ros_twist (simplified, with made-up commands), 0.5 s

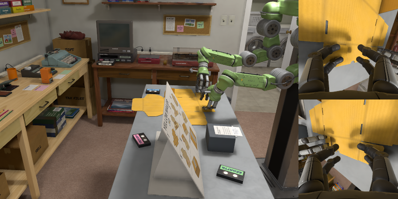R 525 -44 937, 14 59 -79, 4 -80 -60, 45, tips 18 -30 146, 18 31 147, -18 53 148, -18 -30 146. L 538 107 913, 23 -56 -80, 9 -80 59, 43, tips 18 31 146, 18 -28 146, -18 -20 143, -18 31 146. Base. Camera 961 1432 1522, -6 -91 -40, -100 6 1

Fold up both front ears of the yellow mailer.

right_twist: {linear: {x: -0.007, y: -0.112, z: -0.049}, angular: {x: 0.00, y: 0.00, z: 0.00}}
right_gripper: {position: 0.045}
right_thumb: {thumb_x: 0.000, thumb_y: 0.000, thumb_z: 0.000}
right_index: {index_x: 0.000, index_y: 0.000, index_z: 0.000}
right_middle: {middle_x: 0.000, middle_y: -0.040, middle_z: -0.002}
right_ring: {ring_x: 0.000, ring_y: 0.000, ring_z: 0.000}
left_twist: {linear: {x: 0.000, y: -0.002, z: 0.000}, angular: {x: 0.00, y: 0.00, z: 0.00}}
left_gripper: {position: 0.047}
left_thumb: {thumb_x: 0.000, thumb_y: 0.000, thumb_z: 0.000}
left_index: {index_x: 0.000, index_y: -0.003, index_z: 0.001}
left_middle: {middle_x: 0.000, middle_y: -0.022, middle_z: 0.003}
left_ring: {ring_x: 0.000, ring_y: 0.000, ring_z: 0.000}
cmd_vel: {linear: {x: 0.000, y: 0.000}, angular: {z: 0.000}}
